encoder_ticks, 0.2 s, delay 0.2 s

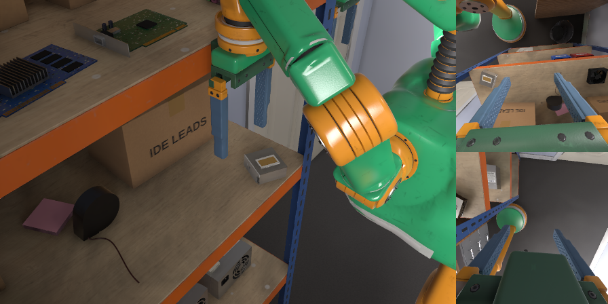R joints 148 49 -128 88 -56 101 -150, 346 -252 1149, 0 0 -100, 0 -100 0, 80. L joints 8 140 26 88 -34 115 -160, 235 266 1250, 0 0 -100, 0 100 0, 80. Torso joints 844. Camera -67 674 1637, 48 -60 -64, -78 -63 0
3727,2603,593,3049,1411,3197,344,80,2142,3639,2342,3055,1656,3359,233,80,844

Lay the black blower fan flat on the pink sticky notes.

3727,2602,593,3050,1412,3197,345,80,2193,3589,2300,3150,1640,3301,312,80,844
